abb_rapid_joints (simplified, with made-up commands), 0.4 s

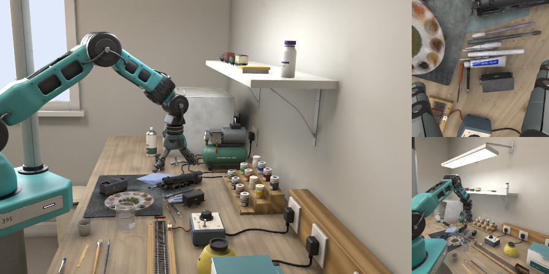R joints -70 51 82 0 46 0, 218 538 126, 0 1 -100, 34 94 1, 106, tips 0 -75 115, 19 75 118, 0 78 115, -19 85 110. Camera 1089 -433 565, -59 77 -24, 79 61 3
MoveAbsJ [-69.8,50.9,82.0,-0.1,46.5,-0.2], v10, fine, tool0;
g_MoveTo 105.9;
Set_thumb [0.0,-75.5,115.3];
Set_index [19.3,75.0,117.5];
Set_middle [0.0,78.2,115.2];
Set_ring [-19.3,84.9,109.6];

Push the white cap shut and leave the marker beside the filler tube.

Stop;
